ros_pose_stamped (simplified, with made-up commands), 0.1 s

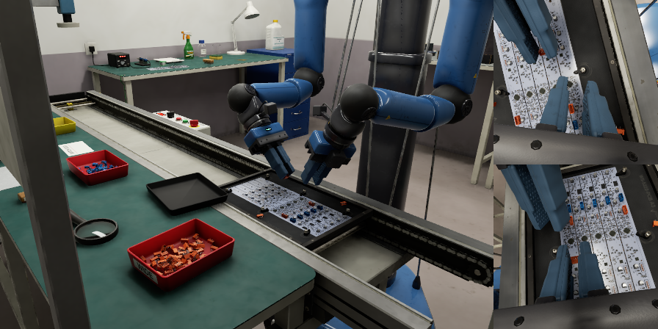R 398 -58 842, 13 72 -68, 98 -19 -1, 13. L 384 8 838, -6 -47 -88, -81 54 -23, 21. Base. Camera 1154 443 1215, -72 -59 -37, -64 77 0
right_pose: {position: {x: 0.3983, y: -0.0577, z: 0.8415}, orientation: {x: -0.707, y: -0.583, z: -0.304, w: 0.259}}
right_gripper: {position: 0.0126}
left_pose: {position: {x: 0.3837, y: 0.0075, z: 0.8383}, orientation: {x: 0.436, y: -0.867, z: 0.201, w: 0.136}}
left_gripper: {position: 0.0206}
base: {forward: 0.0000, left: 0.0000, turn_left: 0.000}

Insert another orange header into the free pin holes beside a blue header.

right_pose: {position: {x: 0.3906, y: -0.0632, z: 0.8416}, orientation: {x: -0.693, y: -0.584, z: -0.323, w: 0.272}}
right_gripper: {position: 0.0000}
left_pose: {position: {x: 0.3925, y: -0.0127, z: 0.8332}, orientation: {x: 0.558, y: -0.769, z: 0.220, w: 0.221}}
base: {forward: 0.0000, left: 0.0001, turn_left: 0.000}
